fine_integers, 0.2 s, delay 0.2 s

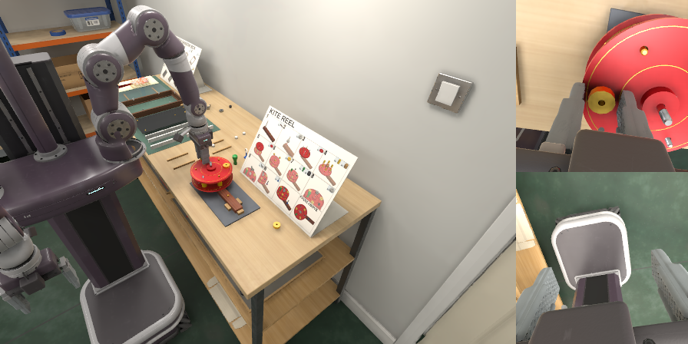R 334 -104 100, 0 0 -100, 0 -100 0, 94. L 63 449 101, 0 0 -100, 100 -3 0, 35. Base. Camera 896 93 755, -62 46 -64, 60 80 0
33355,-10372,9994,31396,3,-21,9400,6296,44870,10130,-22487,-21854,-6,3477,0,0,0

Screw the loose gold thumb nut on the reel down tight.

33358,-10364,9992,31399,2,-27,9400,6396,44910,10164,-10596,-29566,47,3477,7,3,0
